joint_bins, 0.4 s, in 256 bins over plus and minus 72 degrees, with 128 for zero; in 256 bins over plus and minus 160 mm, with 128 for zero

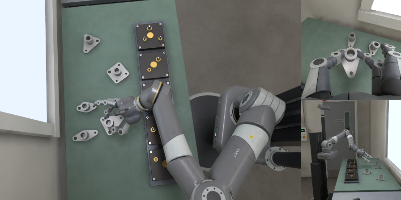R joints -66 68 -77 136 105 98 -55, 607 123 122, 66 43 -62, 54 -84 0, 31, tips 0 -28 175, 30 95 176, 0 26 178, -30 98 175. Torso joints 780. Camera 424 201 1095, 3 -20 -98, -98 -17 1

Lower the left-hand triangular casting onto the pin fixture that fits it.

102 133 120 135 150 90 175 27 128 128 128 128 128 128 128 128 128 128 128 128 128
